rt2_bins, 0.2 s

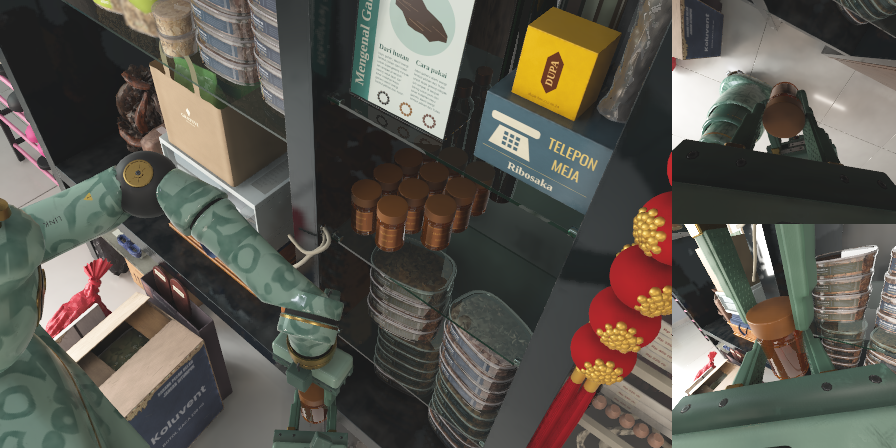R 394 -131 934, 76 63 -18, 64 -77 0, 44. L 392 -132 979, 1 2 -100, 18 -98 -2, 49. Camera 81 -466 1871, 49 45 -74, 68 -74 0

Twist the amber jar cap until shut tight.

0 128 128 128 128 128 128 175 128 128 128 128 128 128 84
